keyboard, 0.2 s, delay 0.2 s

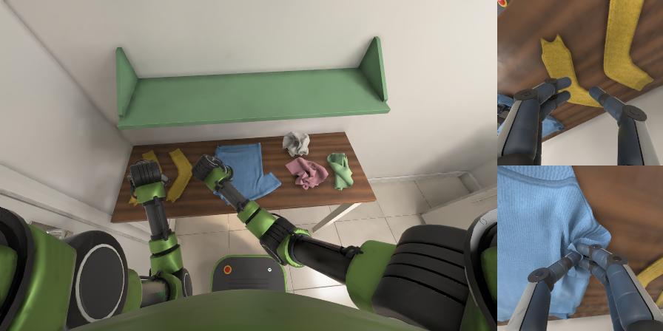R -127 788 379, -18 98 9, -91 -14 -38, 0, tips 0 -7 146, 12 4 147, -12 3 147. L -374 700 369, -2 97 26, -81 -16 56, 26, tips 0 22 145, 12 -21 146, -12 -21 146. Base. Camera 1612, 0 85 52, 100 0 0

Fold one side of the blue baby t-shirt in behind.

R> d2 r5 w1
